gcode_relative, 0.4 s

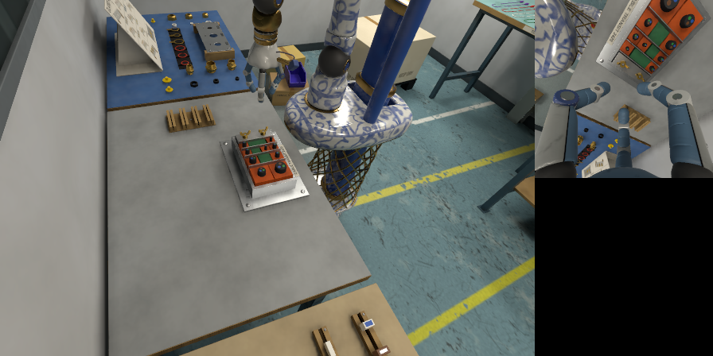R 383 144 225, 0 0 -100, 99 11 0, 45, tips 0 -31 147, 26 15 147, -26 15 147. Base. Camera 646 827 705, -26 -59 -77, -94 34 7

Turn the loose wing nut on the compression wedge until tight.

M2
